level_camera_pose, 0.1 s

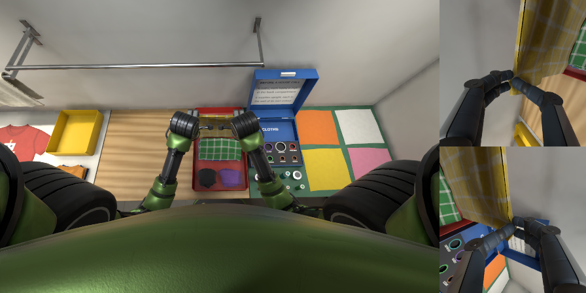R 79 676 406, 0 57 82, -1 -82 57, 0, tips 0 -5 142, 12 7 145, -12 8 145. L -111 676 405, 0 58 82, 1 82 -58, 0, tips 0 7 142, 12 -7 144, -12 -9 145. Base. Head 0 69. Camera 1015, 0 93 36, 100 0 0
R520669352500557582499418557000t500500500i500500500m500500500 L472669351500558582501582442000t500500500i500500500m500500500 B500500500 E500500

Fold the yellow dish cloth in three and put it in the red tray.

R521672353500558582499418558000t500511495i500490496m500489495 L473672353500558581501581442000t500490495i500508496m500511495 E501499
